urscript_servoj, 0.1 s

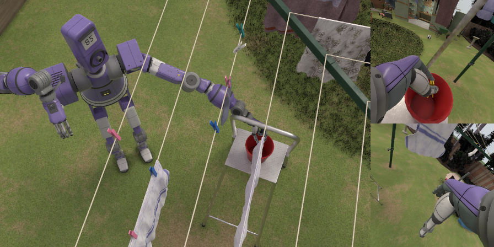R joints 7 138 60 93 121 -92 42, 362 -193 1478, 0 0 -100, 100 0 0, 96, tips 15 -12 123, 21 106 124, 4 106 125, -13 107 122. L joints 78 54 -81 19 120 -16 40, 591 676 963, 72 -21 -66, -22 -97 7, 6, tips 15 -32 124, 15 -62 125, 6 -44 64, -10 -42 57. Torso joints 501. Camera 1288 44 3038, -42 13 -90, 38 92 -4
servoj([0.1223, 2.4062, 1.0540, 1.6157, 2.1140, -1.5974, 0.7406]) # right
rq_move(0) # right
set_thumb([0.015, -0.012, 0.123]) # right
set_index([0.021, 0.106, 0.124]) # right
set_middle([0.004, 0.106, 0.125]) # right
set_ring([-0.013, 0.107, 0.122]) # right
servoj([1.3628, 0.9382, -1.4129, 0.3247, 2.0998, -0.2847, 0.6906]) # left
rq_move(240) # left
set_thumb([0.015, -0.032, 0.124]) # left
set_index([0.015, -0.062, 0.125]) # left
set_middle([0.006, -0.044, 0.064]) # left
set_ring([-0.010, -0.042, 0.057]) # left
set_torso([0.501])

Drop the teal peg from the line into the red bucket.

servoj([1.3625, 0.9379, -1.4114, 0.3235, 2.1008, -0.2854, 0.6883]) # left
rq_move(203) # left
set_thumb([0.015, -0.022, 0.124]) # left
set_index([0.015, -0.071, 0.125]) # left
set_middle([0.006, -0.043, 0.070]) # left
set_ring([-0.010, -0.040, 0.063]) # left
